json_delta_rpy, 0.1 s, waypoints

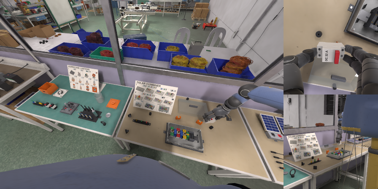R 637 -489 130, -1 6 -100, -29 95 6, 69, tips 0 -46 176, 15 46 178, -15 46 178. Base. Camera 130 9 909, 62 16 -77, 24 -97 -1

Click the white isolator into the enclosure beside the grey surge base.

{"arm": {"position": {"x": -54.1, "y": 36.2, "z": 0.4}, "rotation": {"roll": 0.3, "pitch": 0.1, "yaw": 34.1}, "grip": 0.36, "thumb": {"thumb_x": 0.0, "thumb_y": 35.6, "thumb_z": -9.8}, "index": {"index_x": 0.0, "index_y": -28.6, "index_z": -6.0}, "middle": {"middle_x": 0.0, "middle_y": -29.6, "middle_z": -6.0}}}
